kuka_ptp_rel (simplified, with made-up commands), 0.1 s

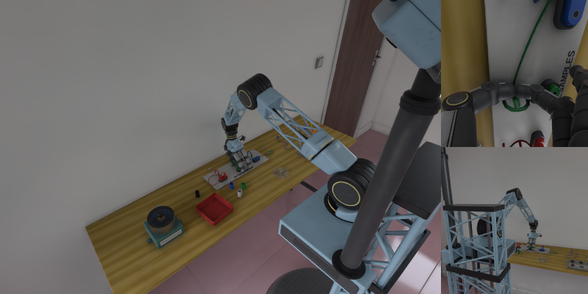R joints -4 63 -17 80 19 50 161, 786 -94 16, -18 -1 -98, -98 0 18, 0, tips 0 -11 158, 30 97 175, 0 7 161, -30 97 175. Torso joints 587. Base. Camera -171 717 1051, 65 -48 -59, -62 -79 -5

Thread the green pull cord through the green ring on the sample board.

SET_thumb({thumb_x 0.0, thumb_y -8.0, thumb_z 3.0})
SET_index({index_x 0.0, index_y 8.1, index_z -5.7})
SET_middle({middle_x 0.0, middle_y 12.0, middle_z 5.0})
SET_ring({ring_x 0.0, ring_y 7.4, ring_z -4.9})
